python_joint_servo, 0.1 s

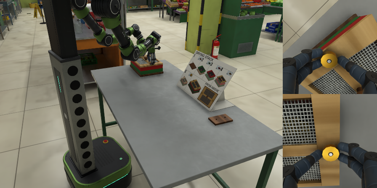R joints -23 28 74 32 -79 125, 606 62 112, 0 -1 -100, -20 -98 1, 27, tips 0 -22 144, 12 23 147, -12 21 146. L joints 13 30 70 37 -87 111, 668 285 112, -1 0 -100, 51 -86 -1, 26, tips 0 23 144, 12 -22 146, -12 -20 146. Torso joints 695. Base. Camera -498 -1351 746, 51 72 -46, 81 -58 -1
right.servo_j([-0.401, 0.489, 1.291, 0.557, -1.374, 2.178])
right.gripper.move(0.027)
right.move_thumb(0.000, -0.022, 0.144)
right.move_index(0.012, 0.023, 0.147)
right.move_middle(-0.012, 0.021, 0.146)
left.servo_j([0.221, 0.527, 1.229, 0.653, -1.525, 1.931])
left.gripper.move(0.026)
left.move_thumb(0.000, 0.023, 0.144)
left.move_index(0.012, -0.022, 0.146)
left.move_middle(-0.012, -0.020, 0.146)
torso.move(0.695)
base.move(0.000, 0.000, 0.000)

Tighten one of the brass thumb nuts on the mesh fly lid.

right.servo_j([-0.379, 0.614, 1.085, 0.701, -1.683, 1.623])
right.move_thumb(0.000, -0.021, 0.144)
left.servo_j([0.176, 0.424, 1.393, 0.397, -1.239, 2.520])
left.move_thumb(0.000, 0.022, 0.144)
left.move_index(0.012, -0.021, 0.146)
